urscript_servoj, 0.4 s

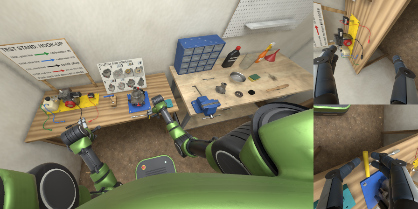R joints -15 10 84 -7 -96 -74, 512 -45 849, 1 54 -84, 3 84 54, 24, tips 0 -21 145, 12 20 146, -12 20 146. L joints 26 -15 134 0 -109 0, 425 385 1017, 69 33 -65, -58 -28 -76, 126, tips 0 75 145, 12 -74 147, -12 -74 147. Torso joints 712. Base. Head -12 58. Camera 100 -14 1704, 52 -11 -85, -21 -98 0
servoj([-0.2560, 0.1708, 1.4645, -0.1151, -1.6760, -1.2898]) # right
rq_move(206) # right
set_thumb([0.000, -0.021, 0.145]) # right
set_index([0.012, 0.020, 0.146]) # right
set_middle([-0.012, 0.020, 0.146]) # right
servoj([0.4455, -0.2644, 2.3437, 0.0009, -1.9076, 0.0014]) # left
rq_move(0) # left
set_thumb([0.000, 0.075, 0.145]) # left
set_index([0.012, -0.074, 0.147]) # left
set_middle([-0.012, -0.074, 0.147]) # left
set_torso([0.712])
set_base([0.000, 0.000, 0.0000])
set_head([-0.2081, 1.0136])

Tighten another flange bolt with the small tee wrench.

servoj([-0.2759, 0.1864, 1.3973, -0.1139, -1.6263, -1.2640]) # right
rq_move(204) # right
set_index([0.012, 0.021, 0.147]) # right
set_middle([-0.012, 0.021, 0.147]) # right
set_base([0.000, 0.000, -0.0001])
